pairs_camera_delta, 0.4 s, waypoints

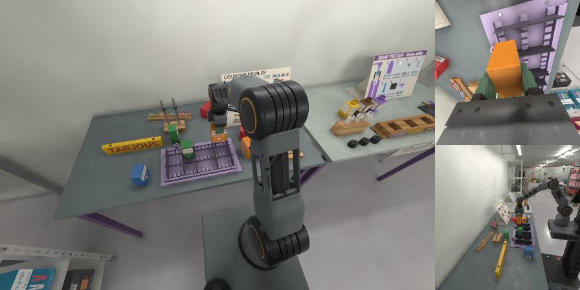R 5 -83 737, -1 61 79, 19 78 -60, 44. Base. Camera 709, 0 -61 -79

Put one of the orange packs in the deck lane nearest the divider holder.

position x=+11 y=+24 z=+2 rotation rx=+0.0 ry=-0.7 rz=-1.1 grip=-4
